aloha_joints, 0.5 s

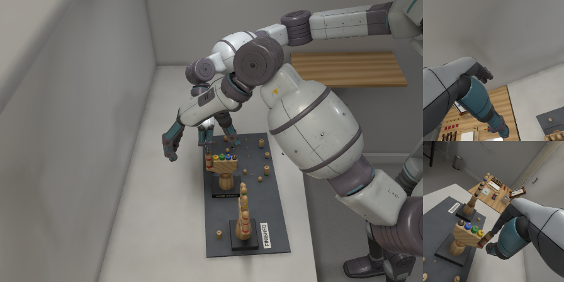R joints 74 41 -67 75 108 -62 -60, 768 -151 222, 4 16 -99, 16 97 17, 13, tips 22 35 153, 23 82 154, 9 54 93. L joints 87 33 -42 90 49 -101 35, 803 205 569, 0 0 -100, -100 0 0, 119, tips 22 14 152, 30 -130 154, 6 -130 154. Torso joints 554. Base. Camera 841 861 1215, -6 -72 -69, -99 14 -5
[1.516, 0.580, -0.739, 1.569, 0.853, -1.758, 0.604, 1.00, 0.022, 0.014, 0.152, 0.030, -0.130, 0.154, 0.006, -0.130, 0.154, 1.292, 0.711, -1.161, 1.318, 1.891, -1.084, -1.051, 0.11, 0.022, 0.035, 0.153, 0.023, 0.082, 0.154, 0.009, 0.054, 0.093, 0.554, 0.000, 0.000, 0.000]

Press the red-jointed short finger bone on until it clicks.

[1.522, 0.581, -0.736, 1.576, 0.854, -1.764, 0.608, 1.00, 0.022, 0.014, 0.152, 0.030, -0.130, 0.154, 0.006, -0.130, 0.154, 1.304, 0.742, -1.157, 1.348, 1.876, -1.113, -1.026, 0.11, 0.022, 0.034, 0.153, 0.023, 0.082, 0.154, 0.009, 0.054, 0.092, 0.553, 0.000, 0.000, 0.000]
